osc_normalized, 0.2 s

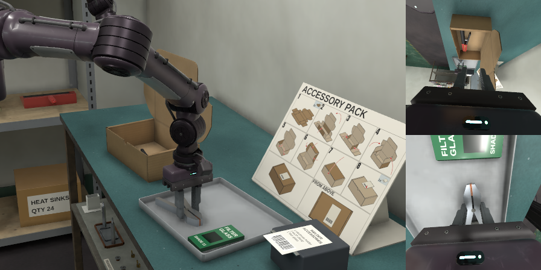R 459 -352 20, 0 0 -100, -100 1 0, 31. L 561 192 272, 3 -71 -71, 100 1 3, 30. Base. Camera -169 -1370 660, 51 78 -35, 84 -54 1

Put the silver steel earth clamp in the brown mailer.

[0.000, 0.006, 0.000, 0.000, 0.000, 0.000, 1.00, 0.000, 0.000, 0.000, 0.000, 0.000, 0.000, 0.45, 0.000, 0.000, 0.000]
